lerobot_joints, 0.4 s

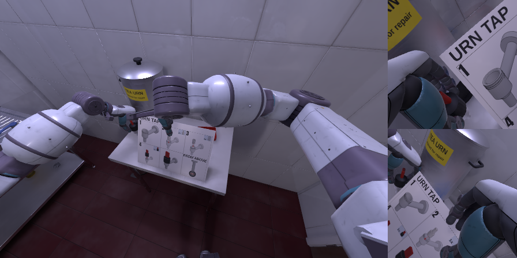R joints 86 29 -75 133 42 -104 85, 522 48 333, 5 2 -100, 99 10 6, 41, tips 21 27 153, 33 89 155, 9 88 154. L joints 54 54 -42 104 65 -64 -1, 695 272 185, -1 1 -100, -81 59 2, 37, tips 22 -29 153, 34 -86 154, 8 -86 155. Torso joints 543. Base. Camera 141 -10 720, 67 -8 -74, -12 -99 0
{"right_j1.pos": 85.9, "right_j2.pos": 29.4, "right_j3.pos": -74.7, "right_j4.pos": 133.2, "right_j5.pos": 42.2, "right_j6.pos": -103.9, "right_j7.pos": 84.6, "right_grip.pos": 34, "right_thumb_x.pos": 21.3, "right_thumb_y.pos": 27.2, "right_thumb_z.pos": 153.4, "right_index_x.pos": 33.5, "right_index_y.pos": 88.6, "right_index_z.pos": 154.7, "right_middle_x.pos": 8.8, "right_middle_y.pos": 88.4, "right_middle_z.pos": 154.3, "left_j1.pos": 53.6, "left_j2.pos": 53.8, "left_j3.pos": -42.0, "left_j4.pos": 103.6, "left_j5.pos": 65.4, "left_j6.pos": -64.3, "left_j7.pos": -0.6, "left_grip.pos": 31, "left_thumb_x.pos": 21.8, "left_thumb_y.pos": -28.8, "left_thumb_z.pos": 152.6, "left_index_x.pos": 33.6, "left_index_y.pos": -86.1, "left_index_z.pos": 154.5, "left_middle_x.pos": 8.3, "left_middle_y.pos": -85.9, "left_middle_z.pos": 154.5, "t1.pos": 542.6, "forward.pos": 0.0, "left.pos": 0.0, "turn_left.pos": 0.0}

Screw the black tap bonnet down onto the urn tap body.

{"right_j1.pos": 85.9, "right_j2.pos": 29.4, "right_j3.pos": -74.7, "right_j4.pos": 133.1, "right_j5.pos": 42.1, "right_j6.pos": -103.8, "right_j7.pos": 84.6, "right_grip.pos": 35, "right_thumb_x.pos": 21.4, "right_thumb_y.pos": 27.3, "right_thumb_z.pos": 153.4, "right_index_x.pos": 33.4, "right_index_y.pos": 88.7, "right_index_z.pos": 154.7, "right_middle_x.pos": 8.8, "right_middle_y.pos": 88.4, "right_middle_z.pos": 155.0, "left_j1.pos": 47.6, "left_j2.pos": 46.6, "left_j3.pos": -36.1, "left_j4.pos": 111.3, "left_j5.pos": 33.1, "left_j6.pos": -82.2, "left_j7.pos": 44.2, "left_grip.pos": 41, "left_thumb_x.pos": 21.8, "left_thumb_y.pos": -22.8, "left_thumb_z.pos": 152.6, "left_index_x.pos": 33.6, "left_index_y.pos": -92.0, "left_index_z.pos": 154.4, "left_middle_x.pos": 9.3, "left_middle_y.pos": -92.5, "left_middle_z.pos": 154.5, "t1.pos": 542.7, "forward.pos": 0.0, "left.pos": 0.1, "turn_left.pos": 0.0}
